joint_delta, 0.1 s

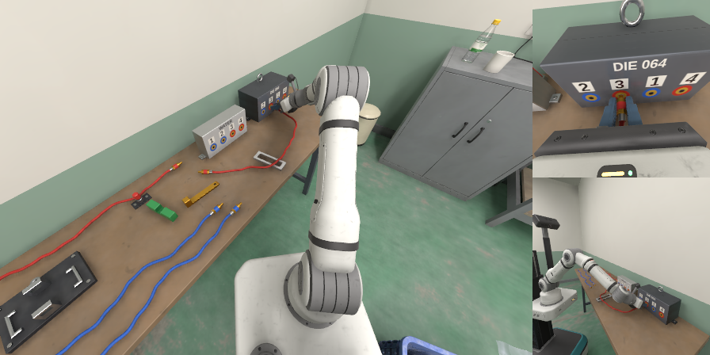R joints 12 47 78 -106 -46 -108, 823 -8 50, 60 57 -56, 70 -72 1, 17. Torso joints 386. Base. Camera -2 140 561, 61 -8 -79, -13 -99 0

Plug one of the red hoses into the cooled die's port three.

R489512480502506510484 B500500500
